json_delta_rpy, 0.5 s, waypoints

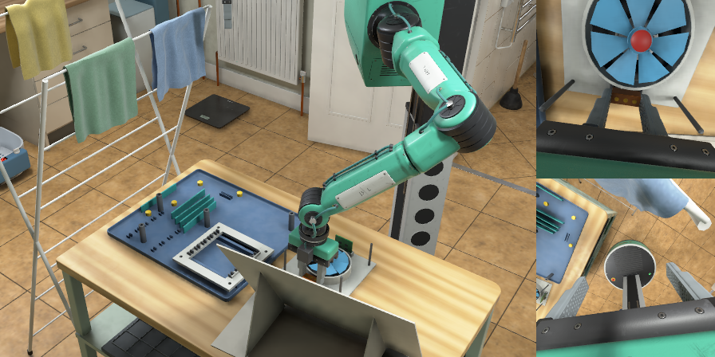R 500 -39 1297, 0 0 -100, 0 -100 0, 110. L 319 608 895, 0 0 -100, -77 63 0, 39. Base. Camera 503 1781 2018, -5 -82 -58, -100 6 1

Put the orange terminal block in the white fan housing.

{"right": {"position": {"x": 0.2, "y": 0.3, "z": -0.2}, "rotation": {"roll": 0.1, "pitch": -0.1, "yaw": 0.0}}, "left": {"position": {"x": 0.7, "y": -0.3, "z": -9.1}, "grip": 0.28}, "base": {"forward": 0.1, "left": 0.1, "turn_left": 0.0}}
